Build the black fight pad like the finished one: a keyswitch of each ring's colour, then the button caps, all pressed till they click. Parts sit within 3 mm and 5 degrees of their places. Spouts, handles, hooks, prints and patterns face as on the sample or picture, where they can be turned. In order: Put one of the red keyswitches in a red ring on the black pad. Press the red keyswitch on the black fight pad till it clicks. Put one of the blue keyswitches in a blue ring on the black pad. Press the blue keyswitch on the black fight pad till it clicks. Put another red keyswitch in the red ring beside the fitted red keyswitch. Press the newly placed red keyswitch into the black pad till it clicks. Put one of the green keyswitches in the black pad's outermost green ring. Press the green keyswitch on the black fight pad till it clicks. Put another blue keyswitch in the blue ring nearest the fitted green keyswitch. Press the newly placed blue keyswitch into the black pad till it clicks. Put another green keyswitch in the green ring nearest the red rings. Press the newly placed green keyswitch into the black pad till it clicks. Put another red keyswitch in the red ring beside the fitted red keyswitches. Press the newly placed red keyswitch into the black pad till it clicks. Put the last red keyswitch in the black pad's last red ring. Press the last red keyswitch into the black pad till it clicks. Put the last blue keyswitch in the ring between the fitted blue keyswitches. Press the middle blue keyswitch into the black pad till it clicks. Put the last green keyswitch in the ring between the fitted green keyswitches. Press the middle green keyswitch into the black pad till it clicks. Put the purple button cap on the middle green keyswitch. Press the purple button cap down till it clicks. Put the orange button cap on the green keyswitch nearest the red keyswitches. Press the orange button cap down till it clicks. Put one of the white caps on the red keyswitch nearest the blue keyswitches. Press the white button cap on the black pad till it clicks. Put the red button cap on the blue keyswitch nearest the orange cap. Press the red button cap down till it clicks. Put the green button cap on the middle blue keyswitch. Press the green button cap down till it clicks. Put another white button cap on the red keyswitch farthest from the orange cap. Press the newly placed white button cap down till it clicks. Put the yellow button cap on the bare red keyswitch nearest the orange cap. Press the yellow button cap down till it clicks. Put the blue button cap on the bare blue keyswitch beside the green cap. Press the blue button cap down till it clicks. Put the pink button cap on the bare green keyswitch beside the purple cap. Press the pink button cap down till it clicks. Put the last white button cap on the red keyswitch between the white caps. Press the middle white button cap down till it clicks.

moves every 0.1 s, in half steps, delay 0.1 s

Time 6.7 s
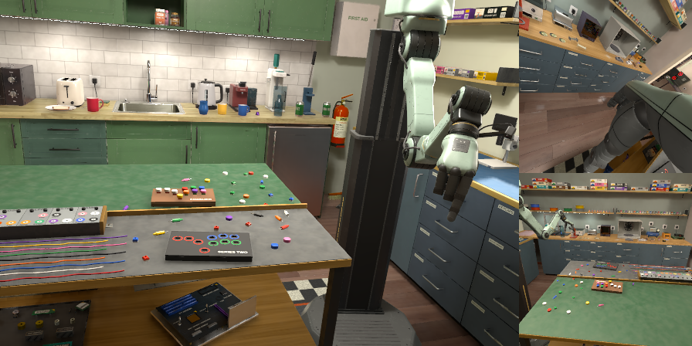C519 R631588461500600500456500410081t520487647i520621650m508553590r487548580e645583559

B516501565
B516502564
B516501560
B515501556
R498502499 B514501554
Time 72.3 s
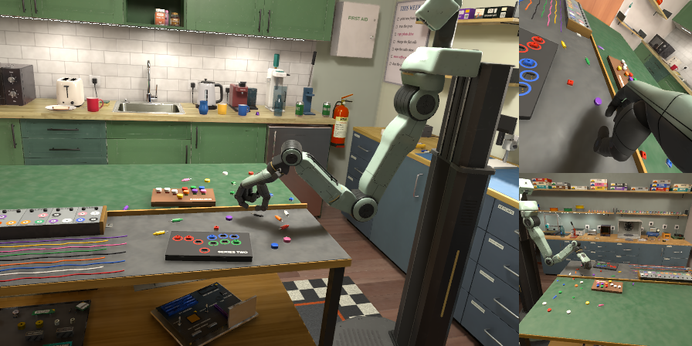C519 R505649584500600499411501546012t523534629i524578631m508552590r487548580e604642586

R533502606503526500500
R533502606501526498500
R531504604501524498500
R530502603502524501500
R531502604503526500500
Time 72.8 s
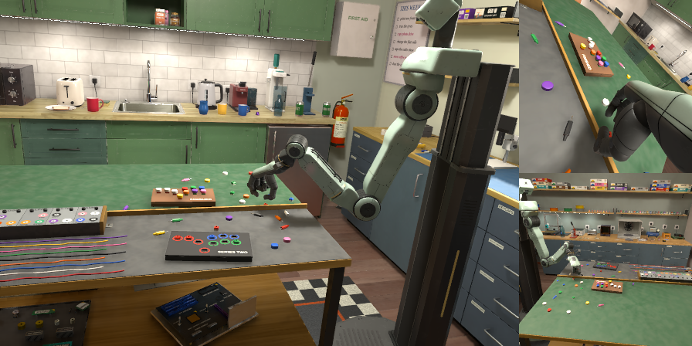C519 R514649613500600499424500565012t523534629i524578631m508552590r487548580e610644593

R531502604503526500500
R530502603503526500500
R529504597501524498500
R524514582501520498500
R518524561503516500500
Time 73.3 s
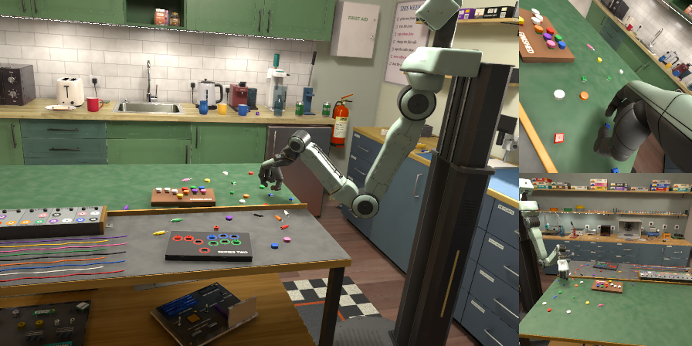C519 R523650640500600499441501581012t523534629i524578631m508552590r487548580e611644599

R509530535502510501500
R504530514502506501500
R502524504
R500514500
R498508499
